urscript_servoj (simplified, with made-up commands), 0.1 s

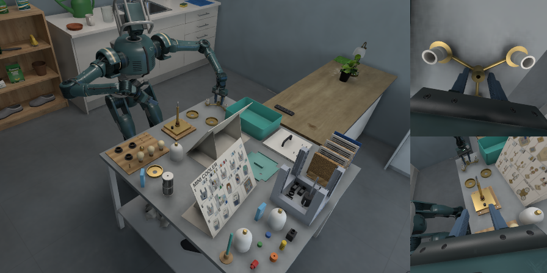R joints 79 73 -72 117 124 -60 135, 410 -174 284, 10 75 -65, 99 -15 -2, 45. L joints 77 69 -101 89 -94 66 -60, 435 431 28, 0 -1 -100, -99 -17 1, 42. Torso joints 368. Base. Camera 1527 -1063 1193, -48 61 -63, 74 67 8
right: servoj([1.3734, 1.2738, -1.2558, 2.0370, 2.1591, -1.0503, 2.3634])
right: rq_move(150)
left: servoj([1.3393, 1.2123, -1.7709, 1.5519, -1.6390, 1.1532, -1.0446])
left: rq_move(157)
set_torso([0.368])
set_base([0.000, 0.000, 0.0000])

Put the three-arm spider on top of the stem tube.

left: servoj([1.3287, 1.2066, -1.7732, 1.5441, -1.6418, 1.1396, -1.0446])
set_base([0.000, 0.000, 0.0002])
